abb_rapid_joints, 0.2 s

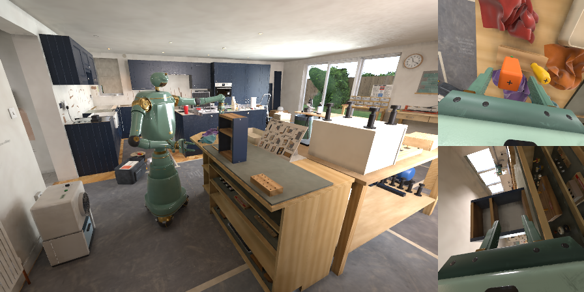R joints 20 43 -63 109 -45 -71 -146, 489 -206 947, 100 -1 0, 0 0 -100, 46. L joints 73 69 -50 53 115 -123 64, 444 650 1067, 1 1 -100, 67 -75 0, 75. Torso joints 385. Base. Camera 1155 -1452 1431, -32 89 -32, 94 33 -1
T_ROB_R: MoveAbsJ [19.6,42.8,-62.9,109.2,-44.8,-71.0,-146.3], vmax, fine, tool0;
T_ROB_R: g_MoveTo 45.8;
T_ROB_L: MoveAbsJ [72.9,68.6,-50.4,52.8,114.5,-123.2,64.3], vmax, fine, tool0;
T_ROB_L: g_MoveTo 74.8;
Set_torso [385.0];
Set_base [0.0,0.0,0.0];

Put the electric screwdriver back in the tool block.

T_ROB_R: MoveAbsJ [19.6,42.8,-62.9,109.3,-44.8,-71.0,-146.3], vmax, fine, tool0;
T_ROB_L: MoveAbsJ [77.4,69.8,-50.8,55.4,119.3,-131.3,70.6], vmax, fine, tool0;
Set_base [0.0,0.3,0.0];
